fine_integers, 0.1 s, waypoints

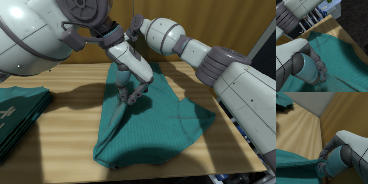R 961 109 79, 7 22 -97, 24 94 23, 0, tips 23 51 151, 30 70 154, 6 67 153. L 505 12 170, 0 24 -97, -3 97 24, 0, tips 21 -47 154, 30 -64 155, 6 -66 155. Base. Head -3 44. Camera 260 -4 431, 72 -4 -70, -5 -100 0
96145,10886,7931,3888,30593,3480,0,2255,5111,15124,3028,7022,15389,558,6739,15321,50549,1174,16974,-429,31141,3832,0,2065,-4662,15447,3013,-6446,15549,569,-6575,15457,0,0,0,-518,7695

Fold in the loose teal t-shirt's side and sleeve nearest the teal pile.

96232,10354,7504,3890,30609,3280,0,2283,6235,14717,2951,6145,15076,655,6524,15214,50608,-57,15810,-385,31088,4036,7,2225,-6350,14937,2918,-5189,15086,607,-6203,15303,37,0,-1,-523,7695
